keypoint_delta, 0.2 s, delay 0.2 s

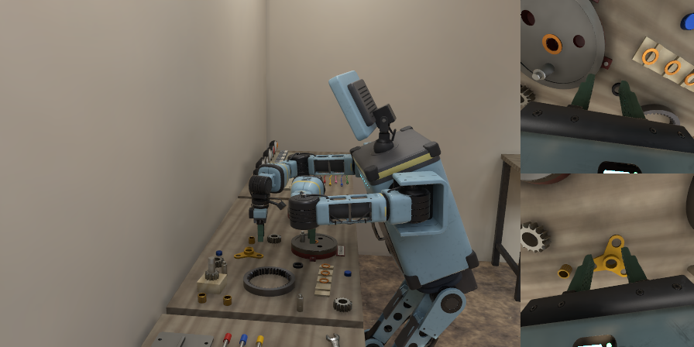R -3 752 1870, 0 100 0, -7 0 -100, 45. L 187 736 1809, 1 100 1, 4 1 -100, 40. Base. Camera 831, 0 26 97, 100 1 0

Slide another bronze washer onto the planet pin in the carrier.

R506500492 L481500402500500499500500499 B500500500
